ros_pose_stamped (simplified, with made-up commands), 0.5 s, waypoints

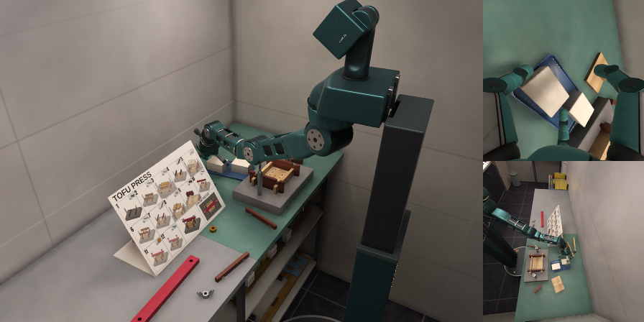R 652 -343 74, 0 -67 -74, -86 -38 34, 109, tips 0 -63 153, 54 31 153, -55 31 152. Base. Camera -171 987 1001, 40 -75 -53, -89 -47 -1
pose: {position: {x: 0.6521, y: -0.3429, z: 0.0743}, orientation: {x: 0.810, y: -0.465, z: 0.179, w: 0.310}}
gripper: {position: 0.1090}
thumb: {thumb_x: 0.0000, thumb_y: -0.0626, thumb_z: 0.1527}
index: {index_x: 0.0545, index_y: 0.0314, index_z: 0.1526}
middle: {middle_x: -0.0545, middle_y: 0.0315, middle_z: 0.1524}
base: {forward: 0.0000, left: 0.0000, turn_left: 0.000}

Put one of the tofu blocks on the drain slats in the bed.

pose: {position: {x: 0.6512, y: -0.3433, z: 0.0600}, orientation: {x: 0.810, y: -0.465, z: 0.179, w: 0.310}}
gripper: {position: 0.1094}
thumb: {thumb_x: 0.0000, thumb_y: -0.0628, thumb_z: 0.1527}
index: {index_x: 0.0547, index_y: 0.0313, index_z: 0.1530}
middle: {middle_x: -0.0549, middle_y: 0.0316, middle_z: 0.1523}
